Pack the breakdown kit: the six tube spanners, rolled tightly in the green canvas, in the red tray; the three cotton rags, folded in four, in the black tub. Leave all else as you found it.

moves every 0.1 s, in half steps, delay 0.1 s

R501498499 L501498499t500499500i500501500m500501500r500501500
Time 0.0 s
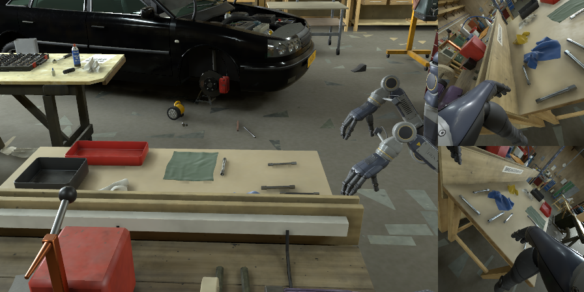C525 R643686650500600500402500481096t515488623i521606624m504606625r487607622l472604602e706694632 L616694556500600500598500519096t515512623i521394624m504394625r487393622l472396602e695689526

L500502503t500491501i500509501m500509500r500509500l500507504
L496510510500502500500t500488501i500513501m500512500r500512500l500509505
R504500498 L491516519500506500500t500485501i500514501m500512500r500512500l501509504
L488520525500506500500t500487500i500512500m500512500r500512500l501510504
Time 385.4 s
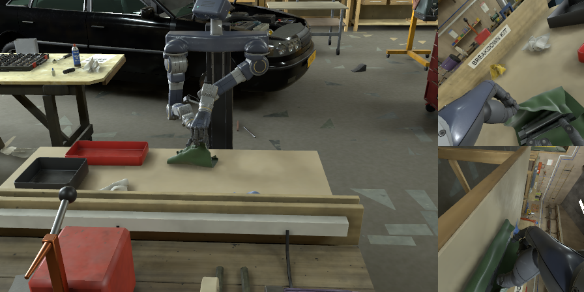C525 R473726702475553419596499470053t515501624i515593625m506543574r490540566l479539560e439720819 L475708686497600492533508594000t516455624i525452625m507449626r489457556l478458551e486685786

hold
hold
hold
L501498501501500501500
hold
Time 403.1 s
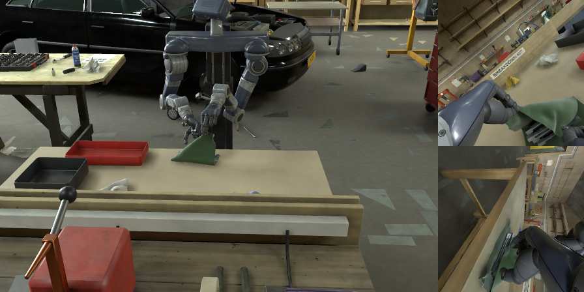C525 R467725724477564427596500471027t515517625i515574626m506543574r490540566l479539560e428713835 L483702699486591460530542586000t515455624i525456624m507450626r489457556l478458551e518716799

R489488500520502494500t500509500i500494500 L492506465500500500500e455476496
R489490500520502494500t500500499i500497500 L490508466t502481492i496506497m498512494e456474495
R489494500518500495500t500507499i501490498m500500498r500500498l500500498 L490508466t501489496i497503499m499508496e459474495
R490494499518500495500t500501500i500498500m501500500r500500499l501500500 L490508466e460472493
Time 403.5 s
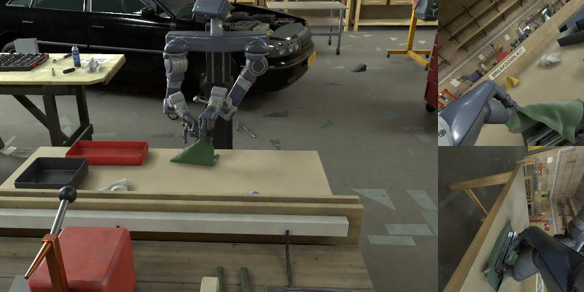C525 R464724724480575437595500470017t515523624i515566625m506543574r490540566l479539559e434718828 L480704691486591461530542586000t515455624i524454624m506450626r489457556l478458551e508710798

R490494499515500495500t501508499i501493498m500500499r500500499l500500499 L490510466e461472492
R490494499515500495500t500500501i499504501m500500501r500500501l500500501 L490512466e463472490
R490496499517500496500 L492512468e467472489
R490496499515500495500i499505501 L492512468e468470487
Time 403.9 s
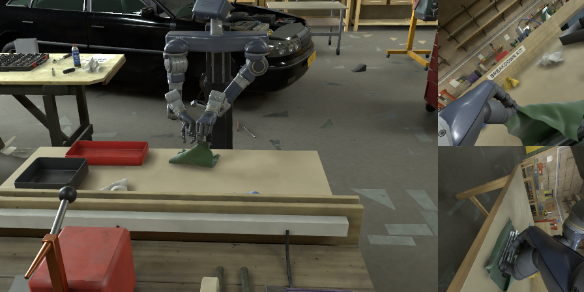C525 R462723724483583447596500470013t515526625i515566625m506543574r490540566l479539560e440721818 L478707684486591460530542586000t515455624i524453625m506449626r489457556l478458551e500704796

R493496499515500495500t500499500 L492514468500500500500e471470484
R493496499515500495500 L490516469501500499500e478478480
R493496499514500497500 L493518469503500500500
R496498499514500497500 L493518469504500498500
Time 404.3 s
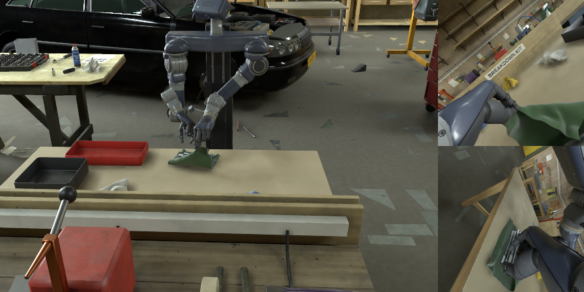C525 R460723723487589456596500471015t515526625i515568625m506543574r490540566l478539560e445722810 L476711676487592462530540586000t515455624i524453625m506449626r489457556l478458551e495699791

R499498499514502497500 L492520471e483476474
R497498500514500497500 L495520470503500497500e458444480
R496498499514500497500 L495520473504500498500e430394482
R496498499513500495500 L494514486t502485494i497507497m499510495e436390487
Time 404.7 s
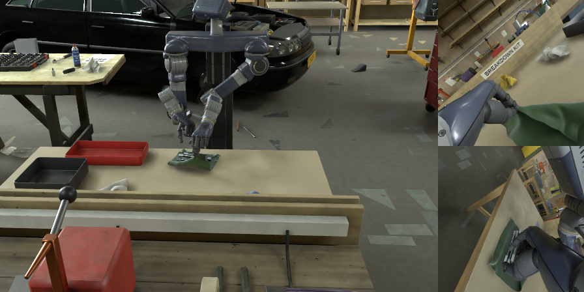C525 R459723723489593466596500470015t515526625i515568625m506543574r490540566l478539560e449723801 L474716669488593465531537588000t515455624i524453625m506449626r489457556l478458551e486685786

R499500501508500497500 L494506500t502483493i496508496m499511494e469438496
Lt502485494i497508497e493484499
R503498503 L503498503t501488496i498506498m498509496
hold
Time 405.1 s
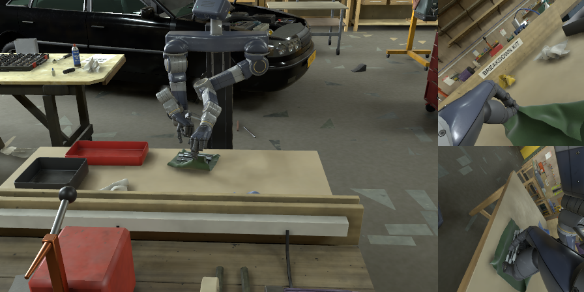C525 R459723723491595470596500470015t515526625i515568625m506543574r490540566l478539560e450722799 L473717669488593465531537588000t516455624i525452625m508449627r489457556l478458551e482678786

hold
Lm499509495
Lt502488495
hold
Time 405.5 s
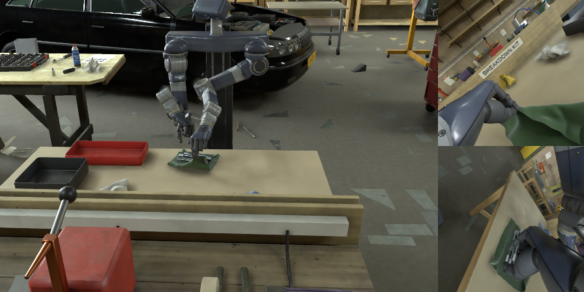C525 R458723723491595470596500470015t515526625i515568625m506543574r490540566l478539560e450722799 L473717669488593465531537588000t514455624i524453624m506449627r489457556l478458551e482678785

hold
hold
hold
R501500499507500498500
R501502499511500497500
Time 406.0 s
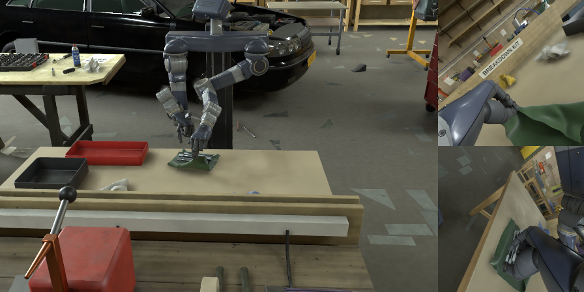C525 R459723723491596472596500470015t515526625i515568625m506543574r490540566l478539560e450722797 L473717669488593465531537588000t514455624i524454624m506450626r489457556l478458551e482678785

hold
R501500501503500500500
hold
R501498501
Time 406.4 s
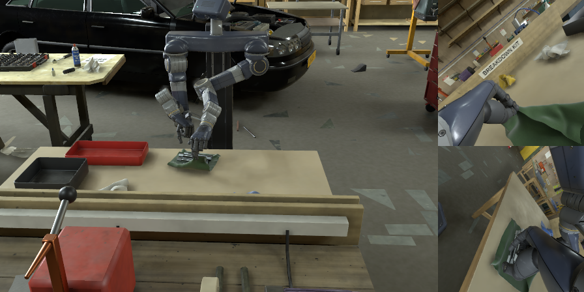C525 R458724723492597475596500470015t515526625i515568625m506543574r490540566l478539560e451722795 L473717669488593465531537588000t514455624i524454624m506450626r489457556l478458551e482678785

hold
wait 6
R502498504 B501500500
R505498510 B503499500
R506500517 B507498500
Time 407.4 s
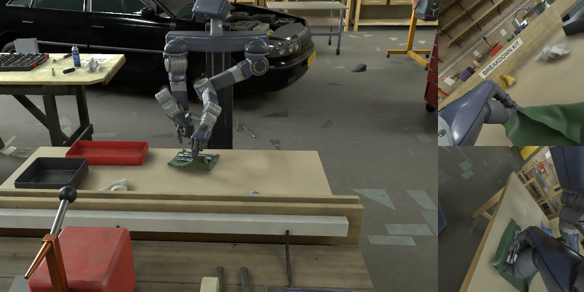C525 R458723723492597475596500470015t515526625i515568625m506543574r490540566l478539560e450722795 L473717669488593465531537588000t514455624i524454624m506450626r489457556l478458551e482678785

R506500520 B510498500
R507500522 B512498500
R509500525 B513497500
R511500529 B513497501
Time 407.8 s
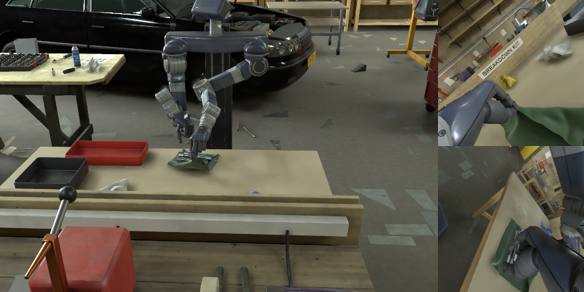C525 R458724723492597475596500470015t515526625i515568625m506543574r490540566l478539560e447723796 L472717664488593465531537588000t514455624i524454624m506450626r489457556l478458551e480678780

R508498529 B513497501
R508498527 B512497500
R509498522 B511497500
R508500518 B508498500
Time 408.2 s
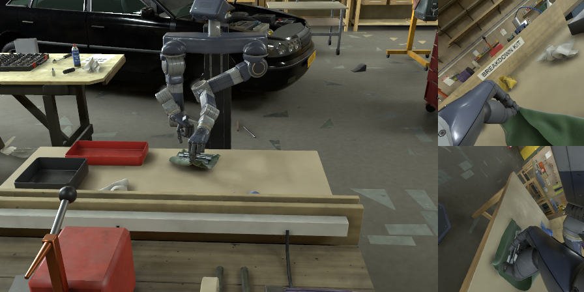C525 R458723723492597475596500470015t515526625i515568625m506543574r490540566l478539560e443722797 L470717659488593465531537588000t514455624i524454624m506450626r489457556l478458551e479678775

R505500513 B506499500
R503498508
hold
hold
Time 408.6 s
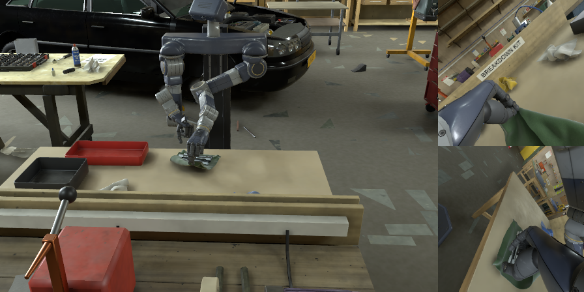C525 R459723723492597475596500471015t515526625i515568625m506543574r490540566l478539560e442722797 L470717657488593465531537588000t514455624i524454624m506450626r489457556l478458551e478678773

R501500501
hold
hold
hold
